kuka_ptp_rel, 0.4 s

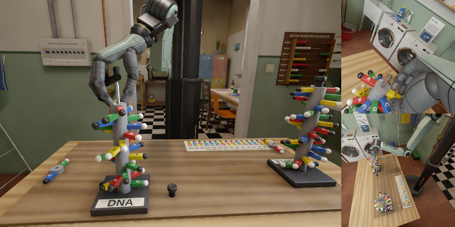R joints -50 24 99 -36 -100 59, 546 379 265, 8 8 -99, 93 -36 5, 16, tips 19 39 148, 31 74 149, 8 74 149, -14 52 68. Torso joints 831. Base. Camera 742 772 342, -68 -69 -26, -72 70 1

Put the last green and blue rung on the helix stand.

PTP_REL {A1 2.63, A2 -2.53, A3 6.06, A4 -0.66, A5 -3.39, A6 -2.71}
GRIP(29.3)
SET_thumb({thumb_x 0.0, thumb_y -2.9, thumb_z 0.0})
SET_index({index_x 0.0, index_y 3.0, index_z 0.0})
SET_middle({middle_x -0.1, middle_y 2.4, middle_z 0.0})
SET_ring({ring_x 0.1, ring_y -3.0, ring_z 9.5})
